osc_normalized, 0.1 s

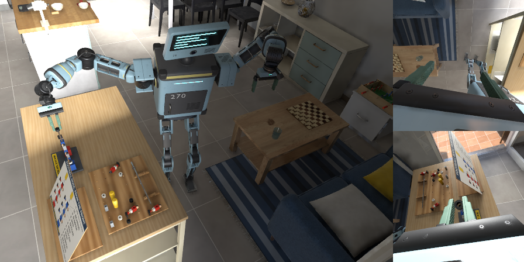R 282 -720 349, 70 18 -69, 25 -97 1, 19. L 334 367 513, 0 0 -100, 0 -100 0, 110. Base. Camera 1423 -359 1403, -67 23 -71, 25 97 8

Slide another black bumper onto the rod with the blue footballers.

[0.000, 0.000, -0.050, 0.000, 0.000, 0.000, 1.00, 0.000, 0.000, 0.000, 0.000, 0.000, 0.000, -1.00, 0.000, 0.000, 0.000]
